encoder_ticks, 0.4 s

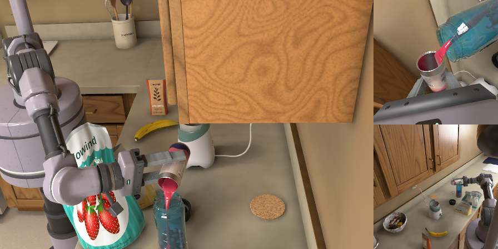R joints 61 72 55 53 102 127, 559 -411 248, 87 47 -14, -24 16 -96, 50. Torso joints 286. Camera 690 -1199 861, -11 84 -53, 99 9 -6
2737,2868,2672,2649,3205,3490,50,286

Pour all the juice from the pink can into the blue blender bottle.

2744,2913,2615,2669,3277,3557,44,286
